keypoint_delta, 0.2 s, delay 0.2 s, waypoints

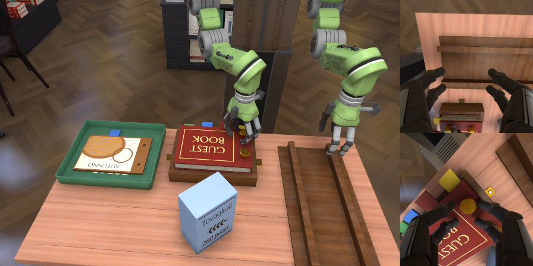R 131 675 693, 0 100 0, 69 0 -72, 43, tips 18 -28 146, 18 31 146, -18 23 145, -18 -23 145. L 394 625 618, -1 100 0, -9 0 -100, 79, tips 18 48 146, 18 -48 146, -18 -48 147, -18 48 146. Base. Camera 1609, 0 69 72, 100 0 0

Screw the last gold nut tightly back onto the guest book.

R500500499503500497497501504t501500501i500498500m500504501r500496501 L500500499500501496501501505t500500500i500500500m500500500r500500500 B500500500
